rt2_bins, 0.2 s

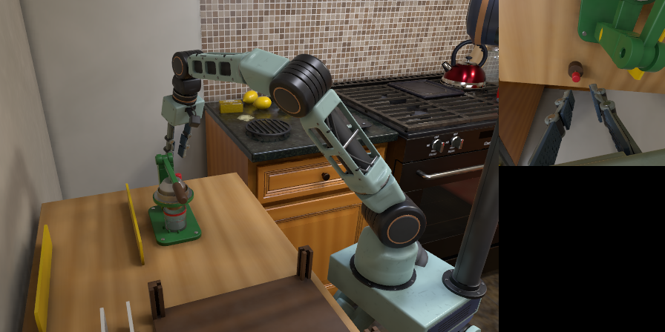R 294 -554 142, 6 -32 -95, 98 19 -1, 32. Base. Camera 711 461 618, -50 -75 -43, -84 55 1

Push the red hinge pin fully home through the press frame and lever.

0 124 122 114 128 128 135 196 128 128 128
